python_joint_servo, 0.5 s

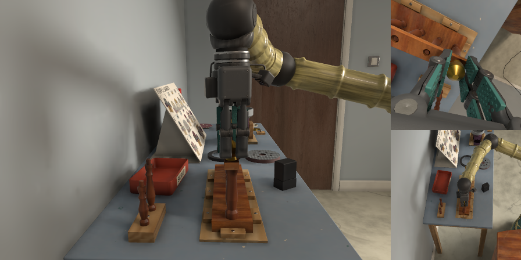R joints 104 19 96 90 104 100 -114, 730 86 178, 0 0 -100, -13 99 0, 25. Torso joints 440. Camera 758 612 321, 7 -98 -21, -100 -7 -3
arm.servo_j([1.822, 0.327, 1.669, 1.568, 1.809, 1.747, -1.997])
arm.gripper.move(0.025)
torso.move(0.440)

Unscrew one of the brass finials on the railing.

arm.servo_j([1.784, 0.319, 1.721, 1.566, 1.772, 1.788, -2.869])
arm.gripper.move(0.036)
